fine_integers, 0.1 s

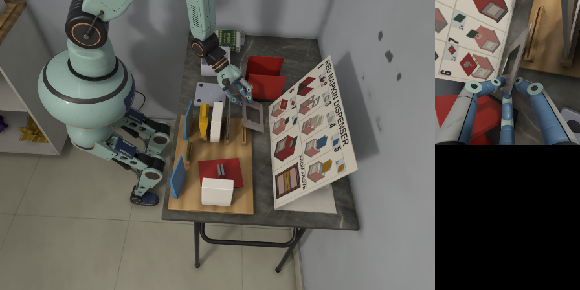R 479 -47 58, 65 -42 -63, -60 23 -77, 0, tips 0 -12 146, 5 2 145, -6 3 145. Base. Camera 373 -838 901, 1 57 -82, 100 5 4
47946,-4746,5767,-13668,21591,-11034,33,0,-1194,14555,496,219,14516,-632,332,14507,0,0,0

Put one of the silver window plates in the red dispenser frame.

47410,-4760,8406,-13659,21606,-11037,0,0,-349,14144,-637,-392,13775,532,-308,13752,-5,-21,0
